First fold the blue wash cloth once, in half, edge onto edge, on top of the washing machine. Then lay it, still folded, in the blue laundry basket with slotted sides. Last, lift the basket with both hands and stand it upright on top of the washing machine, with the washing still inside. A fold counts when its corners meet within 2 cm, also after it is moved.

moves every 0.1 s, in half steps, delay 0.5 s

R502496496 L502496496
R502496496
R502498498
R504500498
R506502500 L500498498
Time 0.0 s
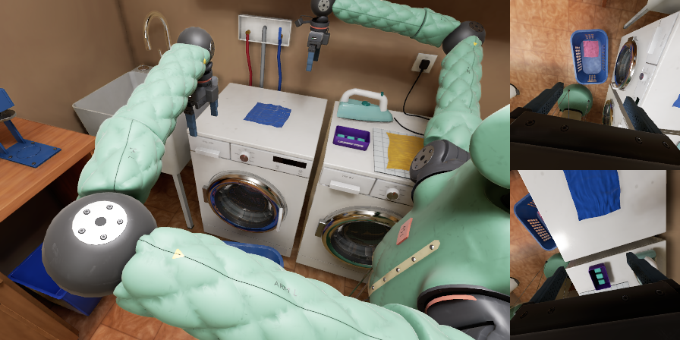C543 R563598520500600500537500593110e686561492 L468606417500600500538500593110e462566291

R508502502500502502500
R508504504
R510506504498502502500
R512508507498504500500
R512510507498504500500
R512512507498504502500
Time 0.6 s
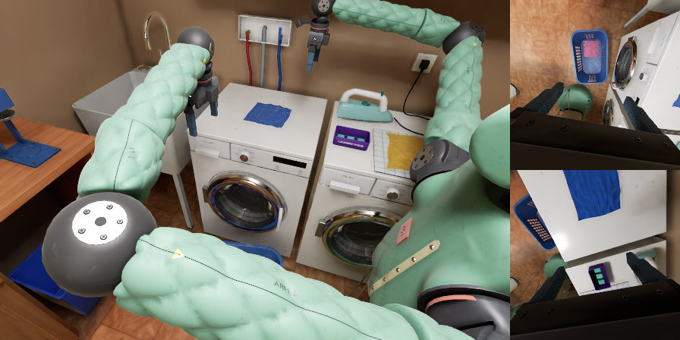C543 R564599520500600500537500593110e686562492 L468606417500600500538500593110e462566291

R512514509
R514516511498502502500e497530512
R514520511498504502500e497536514
R512520511498504502500e497536514
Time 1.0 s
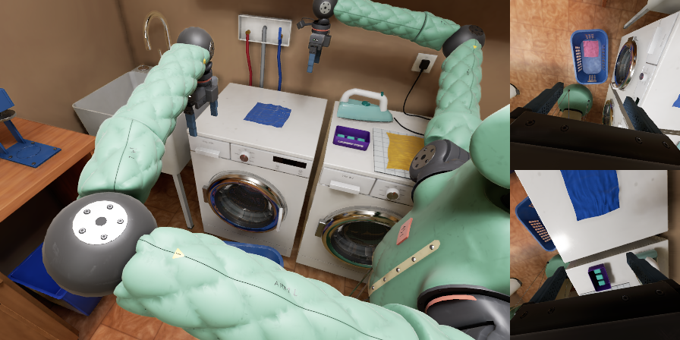C543 R566601522499600499540502592110e688564492 L468606418500600500538500593110e462566291

R512520511498504502500e495534514
R510524508496504502500e497538514
R508528508496504502500e493542516
R508528508496504502500e495546516
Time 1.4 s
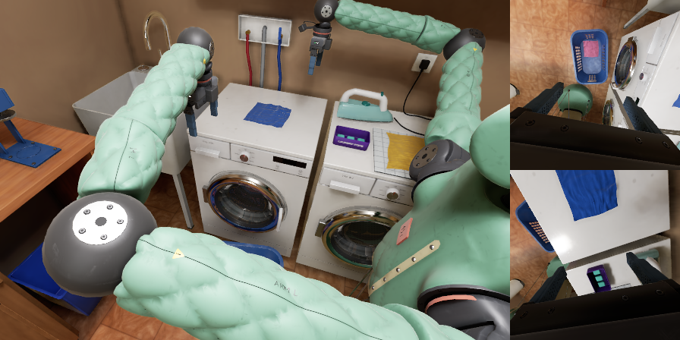C543 R568605525498600497542504591110e690568493 L468606417500600500538500593110e462566291

R506530508496504502500e491548518
R504532508496504502500e491550518
R500534506496502502500e487554519
R498532504498502502500e483550519
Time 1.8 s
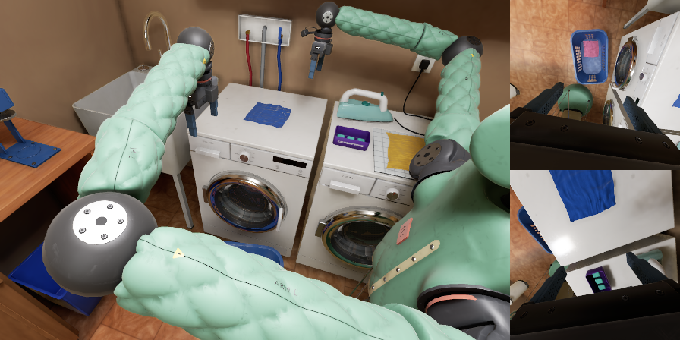C543 R570611528496600494545507589110e692573493 L468606418500600500538500593110e462566291

R494536504496502502500e483554519
R492534502496502502500e481554519
R490534500496502502500e479552519
R488534499e477552519
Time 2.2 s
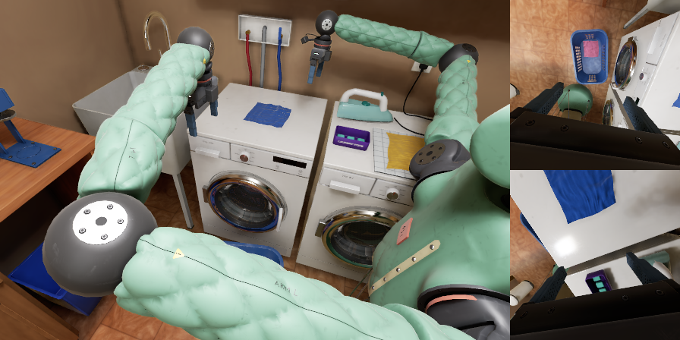C543 R571618530494599491547511587110e693581495 L468606418500600500538500593110e462566291

R482536497498500502500e469548521
R480534497496498502500e471546519
R478534495e469544519
R474530493498500500500e467540519
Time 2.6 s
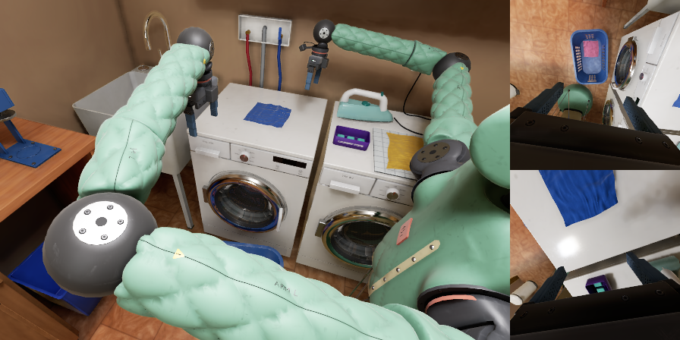C543 R569626532492599488548514586110e692589497 L468606418500600500538500593110e462566291

R472528491498498500500e461538520 L502496496
R470528491e459534520
R468526491500498500500e459530518
R468522491500498500500e459526518
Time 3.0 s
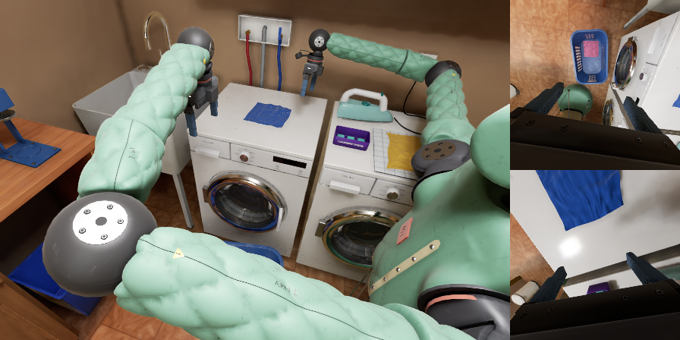C543 R565635532491598485548517586110e690597500 L468606417500600500538500593110e462566291

R466522488500496500500
R465518486
R465516486502496500500
R465514486502496498500e453518516
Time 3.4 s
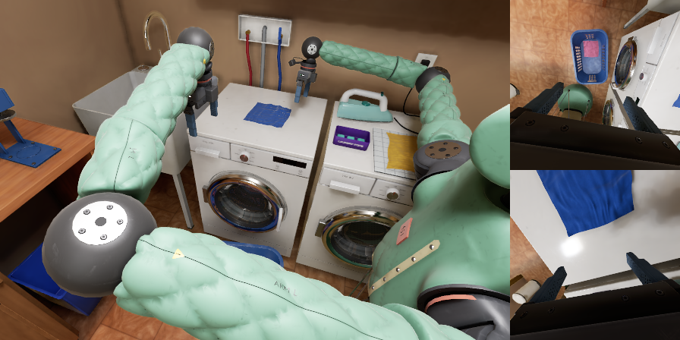C543 R559642531491598483547519586110e684604503 L468606417500600500538500593110e462566291

R465512486502496498500e451512516 Le501502516
R465508486502496500500e453508514
R461504486504496500500e449506514 Le503506516
R463504486504496498500e451504516
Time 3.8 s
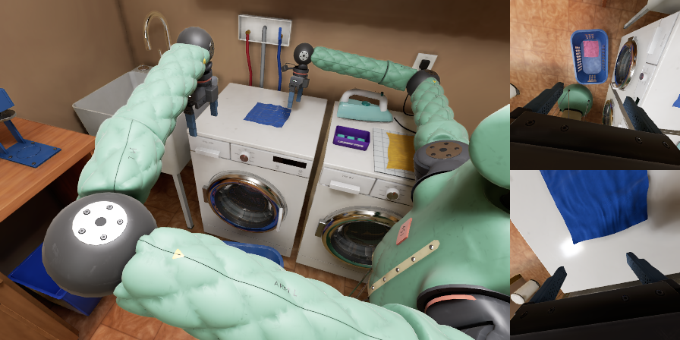C543 R550648529492598483545519587110e676609506 L468606417500600500538500593110e462566291

R464500488506496498500e451500514
R466498488506496498500e454494510 Le499514516
R472500489504498498500e460494506
R472494491504498498500e456492506
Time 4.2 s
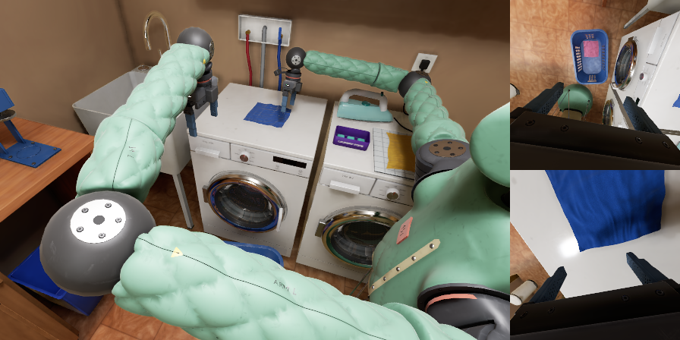C543 R544651527494598484543517589110e671610507 L468606417500600500538500593110e462566291

R472494491506496498500e456492508
R476496491506496498500e462488504
R478494491504496498500e462488506
R480490493504498500500e466488504
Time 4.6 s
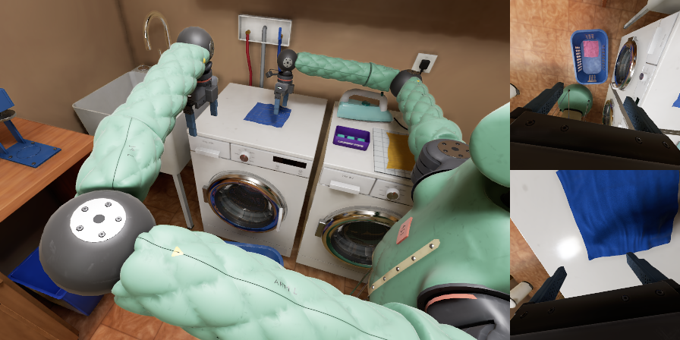C543 R535653524496599487540513591110e662609510 L468606417500600500538500593110e462566291

R482492495506498498500e468490505
R484490495506498498500e466490504
R486490495506498498500e468490505
R488490495e472488503
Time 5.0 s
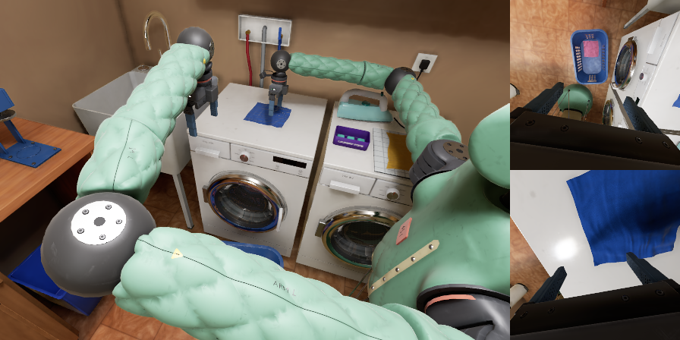C543 R530653523497600491538510592110e657607511 L468606417500600500538500593110e462566291

R488492495504500500500e472488503
R490490498504500500500e472490503
R492490498504498498500e472490503
R494492498e480488501
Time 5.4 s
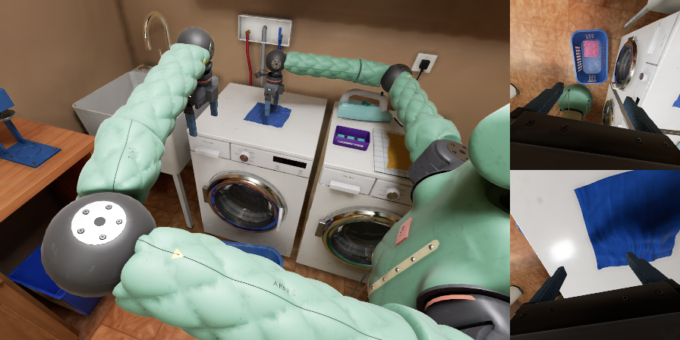C543 R526652522499600494537506593110e652604511 L468606417500600500538500593110e462566291

R494492498502500500500
R496492498502500500500
R498494496
R500494496502500500500
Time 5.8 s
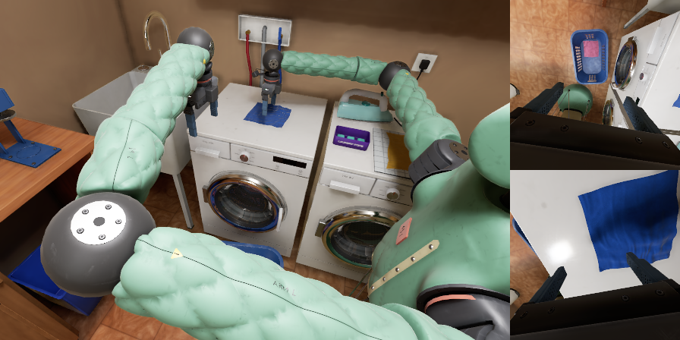C543 R523650522499600497536503593110e650602512 L468606417500600500538500593110e462566291

hold
R500496498
hold
hold
